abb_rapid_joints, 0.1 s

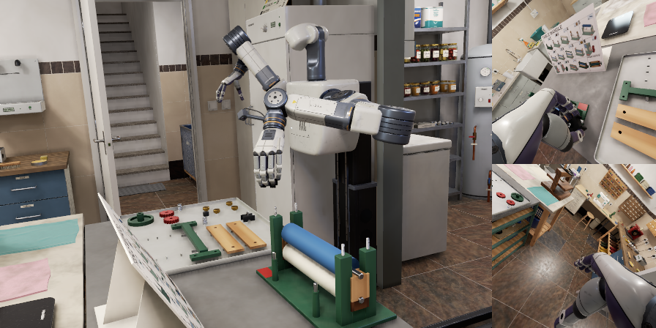R joints 147 16 73 104 68 95 57, 193 -596 379, 0 0 -100, 100 0 0, 96, tips 15 -12 123, 21 106 124, 4 106 125, -13 107 122, -28 104 102. L joints 66 80 -55 125 56 -101 86, 462 419 214, 0 0 -100, -66 -75 1, 23, tips 15 -27 124, 21 -65 126, 4 -65 125, -12 -64 122, -28 -62 109. Torso joints 746. Base. Camera 914 1488 501, -34 -92 -20, -93 36 -6
T_ROB_R: MoveAbsJ [147.5,15.6,73.4,103.9,68.2,95.2,56.5], vmax, fine, tool0;
T_ROB_R: g_MoveTo 96.0;
T_ROB_R: Set_thumb [14.9,-12.0,123.1];
T_ROB_R: Set_index [21.1,105.6,124.2];
T_ROB_R: Set_middle [3.9,106.3,125.3];
T_ROB_R: Set_ring [-12.6,106.7,121.6];
T_ROB_R: Set_little [-28.1,104.4,102.2];
T_ROB_L: MoveAbsJ [66.0,79.6,-55.3,125.2,55.5,-101.3,86.0], vmax, fine, tool0;
T_ROB_L: g_MoveTo 23.4;
T_ROB_L: Set_thumb [15.0,-26.8,124.0];
T_ROB_L: Set_index [20.6,-65.2,125.7];
T_ROB_L: Set_middle [4.0,-65.2,125.1];
T_ROB_L: Set_ring [-12.4,-63.8,122.2];
T_ROB_L: Set_little [-27.5,-61.6,109.5];
Set_torso [746.5];
Set_base [0.0,0.0,0.0];

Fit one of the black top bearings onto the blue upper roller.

T_ROB_L: MoveAbsJ [67.1,79.5,-55.4,120.1,54.3,-105.5,90.2], vmax, fine, tool0;
T_ROB_L: g_MoveTo 8.5;
T_ROB_L: Set_thumb [13.8,-49.1,116.6];
T_ROB_L: Set_index [20.2,-51.2,121.6];
T_ROB_L: Set_middle [3.8,-60.6,123.3];
T_ROB_L: Set_ring [-11.7,-57.9,120.3];
T_ROB_L: Set_little [-27.6,-61.5,109.5];
Set_base [-0.1,0.0,0.0];
